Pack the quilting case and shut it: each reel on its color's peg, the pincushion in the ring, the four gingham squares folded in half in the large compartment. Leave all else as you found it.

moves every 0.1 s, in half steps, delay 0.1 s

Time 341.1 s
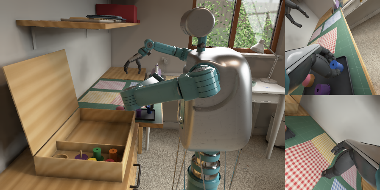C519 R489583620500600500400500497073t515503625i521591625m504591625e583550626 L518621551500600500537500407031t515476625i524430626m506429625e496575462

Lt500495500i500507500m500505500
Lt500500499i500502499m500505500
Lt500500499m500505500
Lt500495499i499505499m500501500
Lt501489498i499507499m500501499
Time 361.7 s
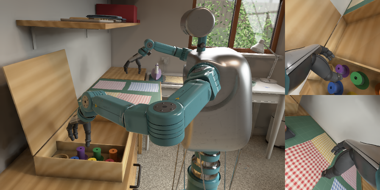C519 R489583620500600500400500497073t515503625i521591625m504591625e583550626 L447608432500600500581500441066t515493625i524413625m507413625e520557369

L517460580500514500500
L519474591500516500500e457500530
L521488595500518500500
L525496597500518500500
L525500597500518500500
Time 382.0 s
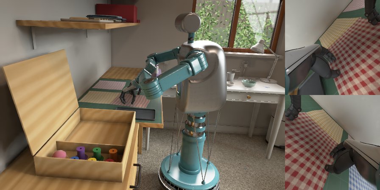C519 R493627632500600501402500519036t515522624i521573626m504573625e528572700 L484627583500600500598500481036t515479624i524428625m507427625e518577505

hold
hold
R500502500t500502500i500496499m500498500 L500502500t500498500i500502500m500502500
R500504500t500504500i500494499m500496500 Lt500496500i500504500m500504500
Ri500494500
Rt500504500i500496500m500496500 Lt500496500i500504500m500504500
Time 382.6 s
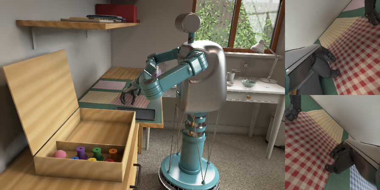C519 R493627632500600500402500519031t515523624i521569625m504570625e528573700 L484627583500600500598500481032t515477624i524430625m506430625e518577505

Rt500504500i500496500m500496500 Lt500496500i500504500m500504500
Rt500504500i500495500m500496500 Li500504500m500504500
Rt500504500i500495500m500496500 Lt500495500i500504500m500504500
Rt500505500i500495500m500496500 Lt500495500i500504500m500504500
Rt500505500i500494500m500496501 Lt500494500i500504500m500504500
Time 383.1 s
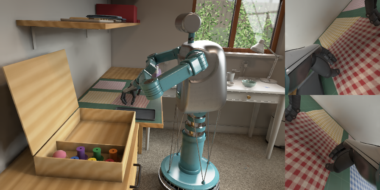C519 R493627632500600500402500519022t515527624i521564626m504564625e528573700 L484627583500600500598500481025t515476625i524435625m506436625e518577505

Rt500505500i500493500m500496501 Lt500493499i500504500m500504500
Rt500505500i500493499m500495500 L497504499t500492499i500504500m500504500
Rt500505500i500491499m500494500 Lt500492499i500505500m500504500
Rt500505500i500491499m500494500 Li500505500m500504500
Rt500506500m500495500 Lt500494500i500505500m500504500
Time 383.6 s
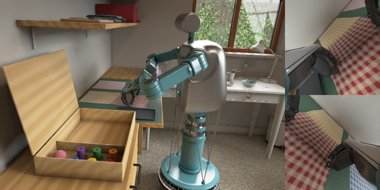C519 R493627632499600500402499519010t515532625i521557626m504557626e528573700 L484627583500600500598500481014t515470625i524441625m506442625e518577505

Rt500506500i500493499m500494500 Lt500494500i500505500m500504500
Rt500506500i500498499m500494500 Lt500495500i500506500m500504500
Rt500507499i500499499m500494499 Lt500493499i500506499m500505500
Lt500493499i500506499m500505500
Rt501510497i499492497 Lt500492499i500506499m500505500
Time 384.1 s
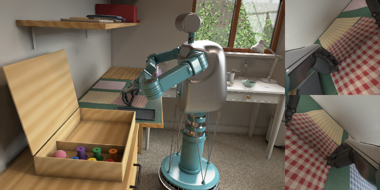C519 R493627632500600500402500519000t515537625i521551626m504548625e528572700 L484627583500600500598500481002t515466625i524449625m506448625e518577505

Rt501516495i499489496m500497498 Lm500505500
Rt502520493i498487495m500496498 Lt500492499i499503499
Rm500496498 Lt500491499
Ri499487495 Lt500492499i499501500m500502499
Lt501487496i499503499m500505497
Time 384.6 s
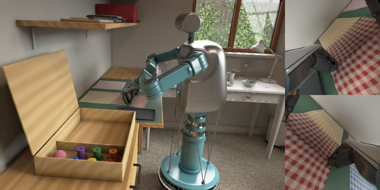C519 R493627632500600500402500519000t513538625i518550625m504544623e528573700 L484627583500600500598500481000t515463626i523454624m506452626e518577505

Rt504520493 Lt502481493i498506498m499508496
Ri498487494 Lt502479492i498507497m499509495
hold
Lm498509495
Rt503517494i495488495
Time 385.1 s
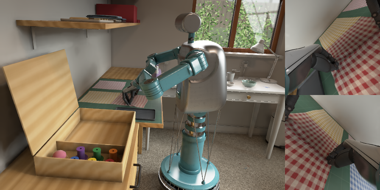C519 R493627632500600500402500519000t514542624i525548625m504546624e528573700 L484627583500600500598500481000t516462626i524455624m508452626e518577505

Rm501496498 Li497505498
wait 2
Ri499488495
hold
R501502502 L499502498
R501498502 L499498498
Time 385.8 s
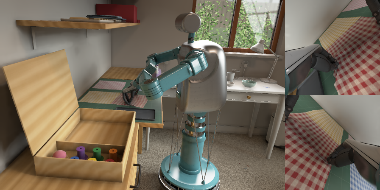C519 R493627632500600500402500519000t514543624i522546624m504547625e528573700 L484627583500600500598500481000t515458625i524454624m506455624e518577505

R500492500 L498492501
R500482500i497491496 L500482500
R500474500e494482501 L500474500e493482500
R500470500 L500470500e491480501
R500470500 L500470500e493482500
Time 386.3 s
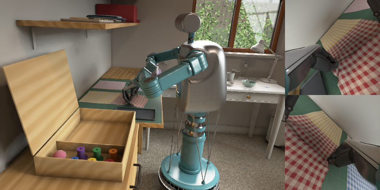C519 R493623632500600500402500519000t513543624i521546624m504547625e528571701 L484623583500600500598500481000t515458624i524454624m506456624e517575505

R500470500 L500470500
R499470498t503499500i500504501m500503500 L500470500
R497474499 L500474500
R500480500t503501500 L500480500
R500486500t502504499i501501500m500501500 L500486500
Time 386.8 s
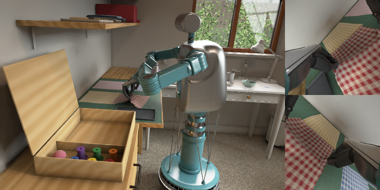C519 R493615632500600500402500519000t512540624i521547625m504550625e526567701 L484615583500600500598500481000t515458624i525454624m506456624e516572505

R500490500t502503499i501502500 L500490500
Ri501503501m500499500
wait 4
Rt502502499
hold
hold
Rt502503499
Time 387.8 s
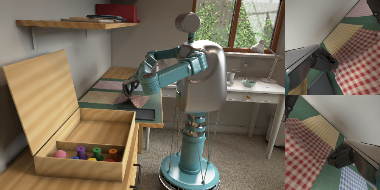C519 R493614632500600500402500519000t512541624i522548625m504550625e526566701 L484614583500600500598500481000t515458624i525454624m506456624e515571505

Ri501502500
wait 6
Rt501502499
hold
Rm500499499
Ri501505501
Rt501494501i502511503m500504501
Rt499475504i505533505m500515504
Rt499465503i506550502m499535505
Rt502457499i503546498m502545501
Rt503469496i499528496m503541497
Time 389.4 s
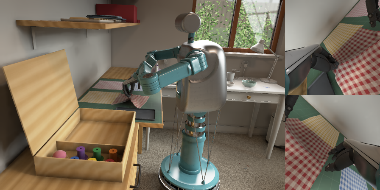C519 R493614632500600500402500519049t512514627i527583629m503573630e526566701 L484614583500600500598500481000t515458624i525454624m506456624e515571505

Rt502479495i497514496
Rt501490497i498510497m501511497
hold
Rt500498500
hold
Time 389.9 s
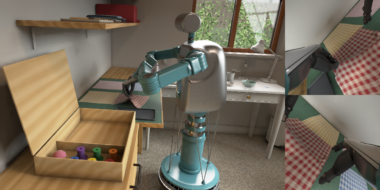C519 R493614632500600500402500519096t515487622i524605625m506606626e526566701 L484614583500600500598500481000t515458624i525454624m506456624e515571505

Rt501501501
Rt501505502i499496501m500496500
R499502498t501510502i499490501m500491500
R498504497t500513501i500488501m500488500
R499508494t500514501i500488500m500488500
R499510494t500511500i500489500m500488500
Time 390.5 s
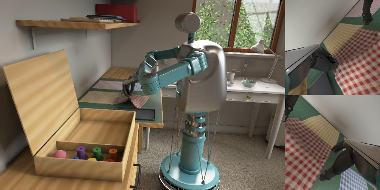C519 R493614632500600500402500519086t515496625i523596626m506598625e526566700 L484614583500600500598500481000t515458624i525454624m506456624e515571505

R498510492t500511500i500488500m500488500
R497512490t500511500i500489500m500488500
R498512489t500503500i500499500m500499500
R499512491t500499500i500499500m500499500
R499514494t500502500i500497500m500497500
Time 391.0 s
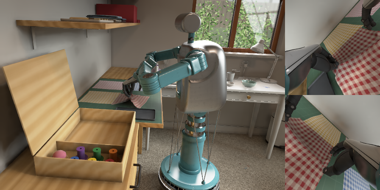C519 R493617630500600500402500519054t515512625i524581626m506582625e525568698 L484614583500600500598500481000t515458624i525454624m506456624e515571505

R497514495i500496500
R498514497
R500514496t500503500i500498500m500498500
R501514497t500500499i500499500
R500514500t500502500i500498500m500498500e500500500
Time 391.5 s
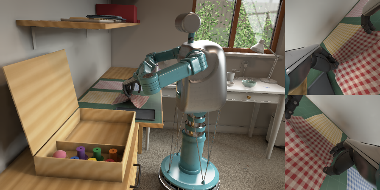C519 R492621628500600500402500519050t515514625i524578626m506579626e525570697 L484614583500600500598500481000t515458624i525454624m506456624e515571505

R500516500t500501500i500501500m501500500
R500516500i500501500m500501500
R500516500m500501500
R500514500
R500512500
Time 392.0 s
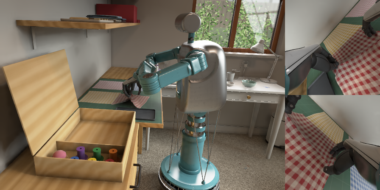C519 R492625628500600500402500519048t516515625i524578626m506578626e525571696 L484614583500600500598500481000t515458624i525454624m506456624e515571505

R500510500
R500508500
hold
R500502500
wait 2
Rt500504500i500496500m500496500
Rt500510500i500490500m500490500
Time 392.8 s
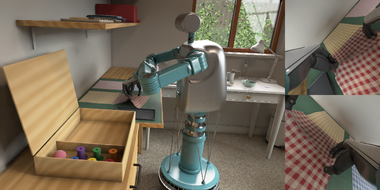C519 R492627628500600500402500519048t515515625i524578626m506578625e526573696 L484614583500600500598500481000t515458624i525454624m506456624e515571505

Rt500512500i500488500m500488500
Rt500512500i500488500m500488500
Rt500510500i500494500m500494500
Rt500505500i500495500m500496500
Rt500503499
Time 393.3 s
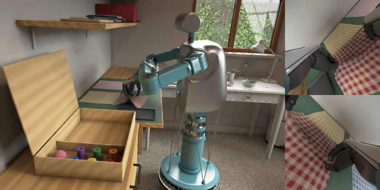C519 R492627628500600500402500519023t515526625i524565626m506564626e526573696 L484614583500600500598500481000t515458624i525454624m506456624e515571505

Rt501509497i500494498m500495498
Rt501515496i499492498m500492498
Ri499493498m500493498
Rt500507498m500497499
Rt500501500m500499500
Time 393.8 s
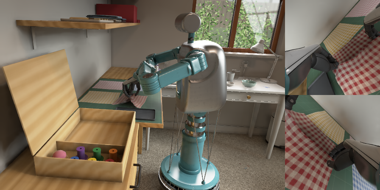C519 R492627628500600500402500519002t516539622i523557624m506557624e526573696 L484614583500600500598500481000t515458624i525454624m506456624e515571505

Rt500497501m500501500
Rt499495502i500501501m500501501
Rt499495502
Rm500501501
Rt500498501i501501501
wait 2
Rt500503499i500498500m500498500
Rt501509497i499496498m500495498
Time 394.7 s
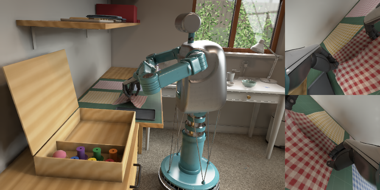C519 R492627628500600500402500519006t515535624i524556625m506557625e526573696 L484614583500600500598500481000t515458624i525454624m506456624e515571505

Rt501513495i499493497m500493497
Rt501511496
Ri499496499
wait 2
Ri499495498
Rm499496499
R500498500
R500494500
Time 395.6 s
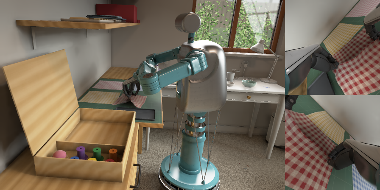C519 R492627628500600500402500519000t516541622i523553624m506552623e526573696 L484614583500600500598500481000t515458624i525454624m506456624e515571505

R500486500t501509497
R501478502
R500474504
R500470504
R500468504
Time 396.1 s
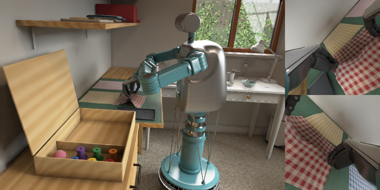C519 R492622629500600500402500519000t516542622i523553624m505552623e525571697 L484614583500600500598500481000t515458624i525454624m506456624e515571505

R501470506
R501472506e498480508
R501476506e498480508
R501484506
R500490504
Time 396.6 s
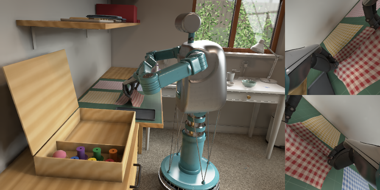C519 R493615630500600500402500519000t516542622i523553624m505552623e525566699 L484614583500600500598500481000t515458624i525454624m506456624e515570505

R499494503
R500496500
hold
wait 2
R500500500
R500494500 L500492500
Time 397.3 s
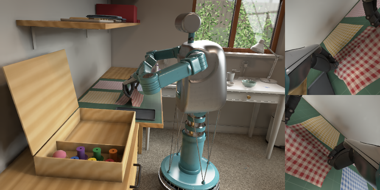C519 R493614631500600500402500519000t516542622i523553624m505552623e525566699 L484614583500600500598500481000t515458624i525454624m506456624e515571505

R500484500 L500482500
R500470500 L500470500
R500460500 L500462500
R500452500 L501452502
R500448500 L500448500
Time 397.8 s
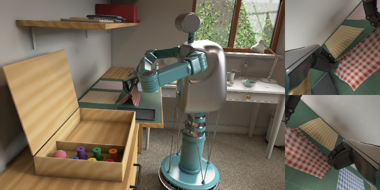C519 R493607631500600500402500519000t516542622i523554624m505552623e524563699 L484607583500600500598500481000t515458624i525454624m506456624e514568505

R497448499499498503500 L497448499499498503500
R492450498500498504500e493468500 L497450499500496504500e490470503
R486450499501496509500e495466499 L495450499501496509500
R482452497503494512500 L492452495501494513500
R479454496502492515500 L492454495502492515500
